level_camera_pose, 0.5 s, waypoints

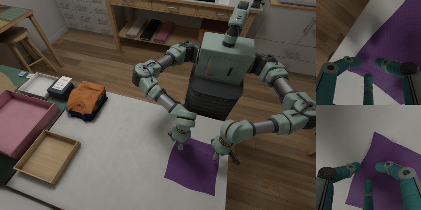R 107 809 350, -3 100 2, 88 3 -47, 32, tips 0 -25 146, 21 12 146, -21 12 146. L 296 808 287, 2 100 0, -62 1 -78, 32, tips 0 24 146, 21 -12 146, -20 -12 146. Base. Camera 863, 0 81 59, 100 0 0
R527702337497600502588503453032t500500500i500500500m500500500 L574702322502600500438501422032t500500500i500500500m500500500 B500500500

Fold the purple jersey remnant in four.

R521703333494600502594507468049t500492500i507504500m492505500 L576702314506600498425503434049t500508500i507496500m492495500
